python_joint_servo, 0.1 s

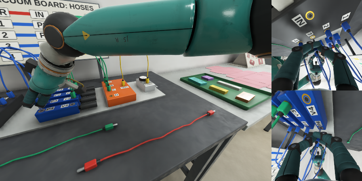R joints 82 6 -72 72 -111 42 69, 440 287 86, 15 70 -70, -95 -8 -29, 0, tips 0 -8 145, 12 -2 143, -12 13 147. L joints 72 95 -101 80 -13 57 -46, 427 455 87, 27 -65 -71, 95 4 32, 0, tips 0 9 144, 12 2 143, -12 -13 147. Torso joints 485. Base. Head 0 29. Camera 199 0 248, 88 0 -48, 0 -100 0
right.servo_j([1.426, 0.111, -1.260, 1.250, -1.935, 0.725, 1.209])
right.gripper.move(0.000)
right.move_thumb(0.000, -0.008, 0.145)
right.move_index(0.012, -0.002, 0.143)
right.move_middle(-0.012, 0.013, 0.147)
left.servo_j([1.259, 1.659, -1.766, 1.390, -0.221, 0.986, -0.796])
left.gripper.move(0.000)
left.move_thumb(0.000, 0.009, 0.144)
left.move_index(0.012, 0.002, 0.143)
left.move_middle(-0.012, -0.013, 0.147)
torso.move(0.485)
base.move(0.000, 0.000, 0.000)
head.move(0.001, 0.500)

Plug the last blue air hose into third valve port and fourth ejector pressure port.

right.servo_j([1.424, 0.109, -1.261, 1.243, -1.933, 0.722, 1.203])
right.move_thumb(0.000, 0.002, 0.140)
right.move_index(0.012, -0.004, 0.141)
right.move_middle(-0.012, -0.006, 0.138)
left.servo_j([1.254, 1.656, -1.765, 1.388, -0.219, 0.984, -0.800])
left.move_thumb(0.000, -0.003, 0.139)
left.move_index(0.012, 0.006, 0.141)
left.move_middle(-0.012, 0.005, 0.139)
